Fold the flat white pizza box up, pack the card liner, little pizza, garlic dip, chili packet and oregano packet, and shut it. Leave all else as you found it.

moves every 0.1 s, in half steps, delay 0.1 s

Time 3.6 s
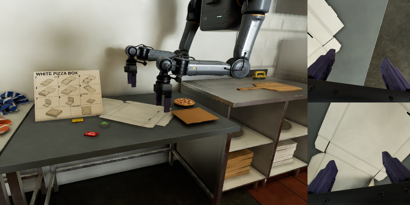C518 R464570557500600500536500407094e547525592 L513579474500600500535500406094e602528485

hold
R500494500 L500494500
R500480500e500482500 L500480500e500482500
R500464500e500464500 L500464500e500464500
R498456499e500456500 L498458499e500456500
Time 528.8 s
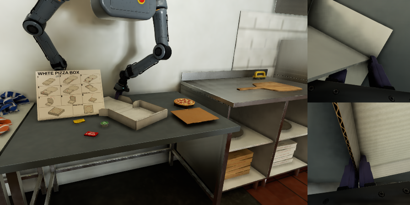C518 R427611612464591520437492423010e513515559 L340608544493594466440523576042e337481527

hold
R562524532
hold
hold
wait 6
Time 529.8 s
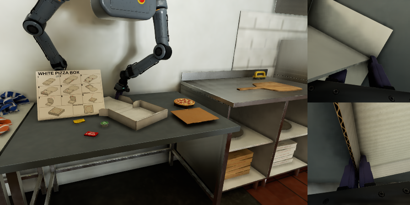C518 R428611612464591520437491423010e514515559 L340608544493594466440523576042e337481527

hold
hold
hold
hold
L462504454
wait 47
L459504455
hold
hold
hold
hold
hold
hold
hold
R554524534
hold
hold
hold
hold
hold
hold
hold
hold
hold
hold
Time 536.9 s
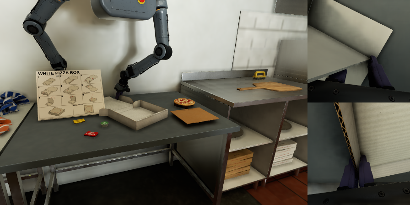C518 R428611612464591520436492423010e514515559 L341608544493594466440523576042e337481527

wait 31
L459504455
hold
hold
hold
hold
hold
hold
hold
hold
hold
hold
hold
hold
hold
hold
hold
hold
hold
hold
hold
hold
R554524534 L461504456
R555524533
L463504457
hold
R557524534
hold
R558524532
hold
R559524533
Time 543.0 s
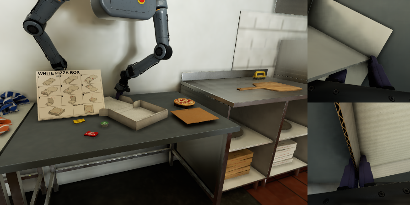C518 R429611612464591520436492423010e514515558 L341608544493594466440523576042e337481527

hold
R559524533
hold
R562524532 L464504455
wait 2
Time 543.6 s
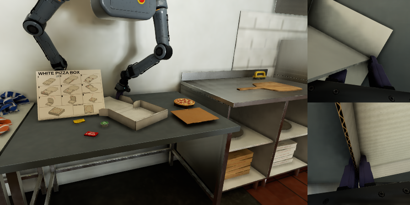C518 R429611611464591520436491423010e515515558 L341608544493594466440523576042e337481527

hold
hold
R559524533
hold
hold
hold
R559524533
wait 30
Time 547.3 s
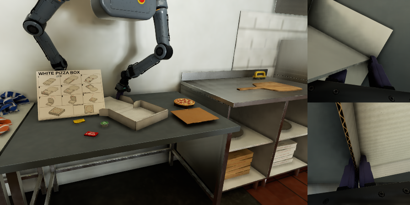C518 R430611611464591520436492423010e515515558 L341608544493594466440523576042e337481527

hold
hold
hold
hold
hold
hold
hold
hold
hold
hold
hold
hold
hold
hold
hold
hold
hold
hold
hold
hold
hold
R557524534
hold
hold
L459504455
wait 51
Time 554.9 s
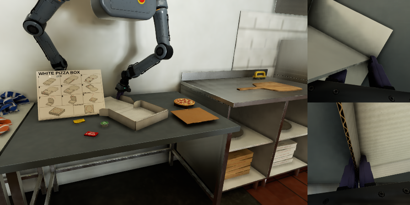C518 R430611611464591520436492423010e516515558 L341608544493594466440523576042e337481527

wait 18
R554524534510508483500
R556524535510512483500 L461504456
R557524534
L462504459
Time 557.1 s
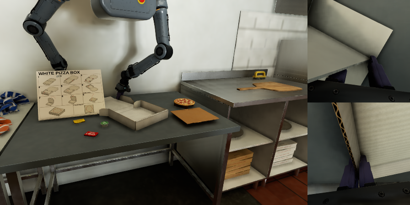C518 R430611611465591521434492425010e515515557 L341608544493594466440523576042e337481527

R557524534
L464504458
R558524535
hold
R559524533
R561524534
hold
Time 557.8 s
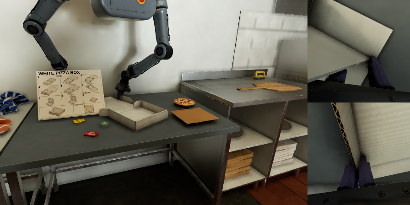C518 R430611611465591521434491426010e515515557 L341608544493594466440523576042e337481527

R561524534
R563524535
hold
R564524533
hold
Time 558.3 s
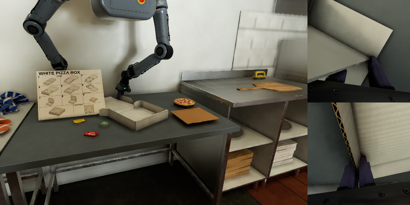C518 R431611611465591521434491426010e516515557 L341608544493594466440523576042e337481527

hold
hold
hold
hold
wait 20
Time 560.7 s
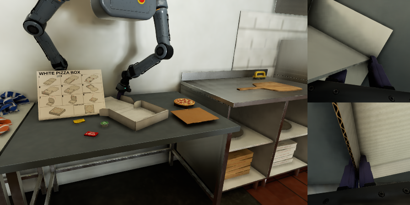C518 R431611611465591521434491426010e516514557 L341608544493594466440523576042e337481527

hold
hold
hold
hold
hold
hold
hold
hold
hold
hold
hold
hold
hold
hold
hold
hold
hold
hold
hold
hold
hold
hold
hold
hold
L460504458
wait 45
R554524534
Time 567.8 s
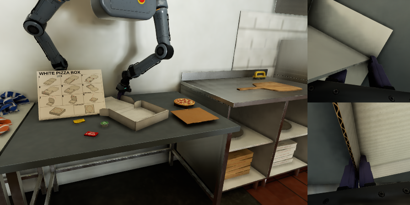C518 R432611611465591521434492426010e516514557 L342608544493594466440524576042e337482527

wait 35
R555524533 L460504458
hold
L463504457
R557524534
L463504460
R558524532
hold
R559524533
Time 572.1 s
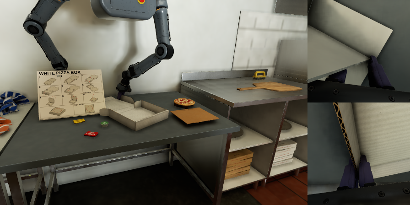C518 R432611611465591521434492426010e517514557 L342608544493594466440523576042e337482528

hold
R559524533
hold
R562524532
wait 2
R562524532 L464506455
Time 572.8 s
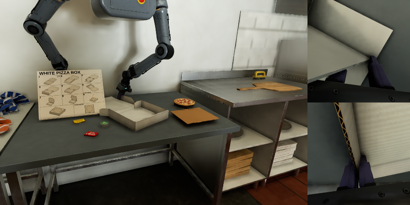C518 R433611611465591521434491426010e517514557 L342608544493594466440523576042e337482528

hold
hold
hold
hold
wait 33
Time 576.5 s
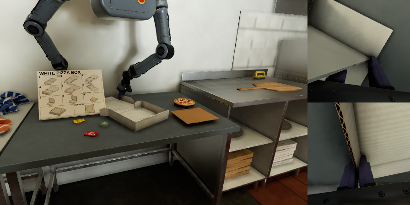C518 R433611611465591521434492426010e517514557 L342608544493594466440523576042e337482528

hold
hold
hold
hold
hold
hold
hold
hold
hold
hold
hold
hold
hold
hold
hold
hold
hold
hold
hold
hold
hold
hold
R557524534
L459504455
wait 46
